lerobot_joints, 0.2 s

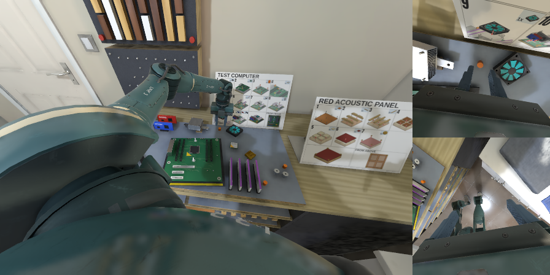R joints 120 60 -97 123 -67 97 -116, 348 -228 309, 0 0 -100, 0 -100 0, 110. L joints 89 46 -115 54 -74 69 -139, 560 436 63, 0 0 -100, 59 -81 0, 34. Torso joints 432. Base. Head 46 44. Camera 86 59 544, 50 51 -70, 72 -69 0
{"right_j1.pos": 119.9, "right_j2.pos": 59.8, "right_j3.pos": -97.5, "right_j4.pos": 123.3, "right_j5.pos": -67.3, "right_j6.pos": 97.2, "right_j7.pos": -116.1, "right_grip.pos": 100, "left_j1.pos": 88.8, "left_j2.pos": 46.2, "left_j3.pos": -115.1, "left_j4.pos": 53.6, "left_j5.pos": -74.4, "left_j6.pos": 68.7, "left_j7.pos": -139.1, "left_grip.pos": 31, "t1.pos": 432.5, "forward.pos": 0.0, "left.pos": 0.0, "turn_left.pos": 0.0, "pan.pos": 46.1, "tilt.pos": 44.4}

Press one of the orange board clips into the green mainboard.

{"right_j1.pos": 119.9, "right_j2.pos": 59.8, "right_j3.pos": -97.5, "right_j4.pos": 123.3, "right_j5.pos": -67.3, "right_j6.pos": 97.2, "right_j7.pos": -116.1, "right_grip.pos": 100, "left_j1.pos": 88.4, "left_j2.pos": 46.0, "left_j3.pos": -114.9, "left_j4.pos": 52.3, "left_j5.pos": -74.1, "left_j6.pos": 68.9, "left_j7.pos": -140.0, "left_grip.pos": 31, "t1.pos": 432.5, "forward.pos": 0.0, "left.pos": 0.0, "turn_left.pos": 0.0, "pan.pos": 46.0, "tilt.pos": 44.4}
